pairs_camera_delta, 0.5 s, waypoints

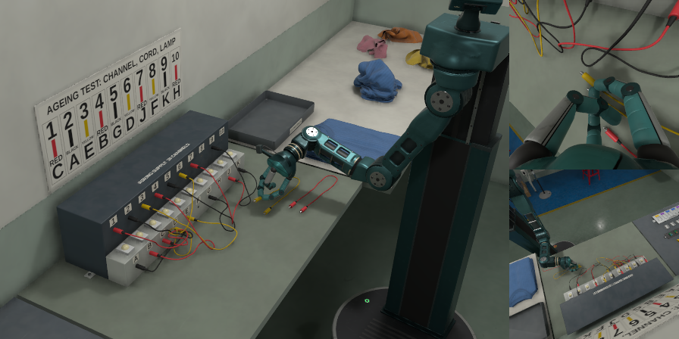R 26 82 2066, -55 82 15, 41 11 90, 14, tips 0 29 104, 8 4 149, -7 4 149. Base. Camera 2009, 3 -84 -53

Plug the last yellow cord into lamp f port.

position x=+45 y=-4 z=-80 rotation rx=-11.8 ry=+8.8 rz=+32.4 grip=-14 thumb thumb_x=+0 thumb_y=+0 thumb_z=+2 index index_x=-8 index_y=-4 index_z=-4 middle middle_x=+11 middle_y=-7 middle_z=-7 | base forward=+0 left=+0 turn_left=+0.0
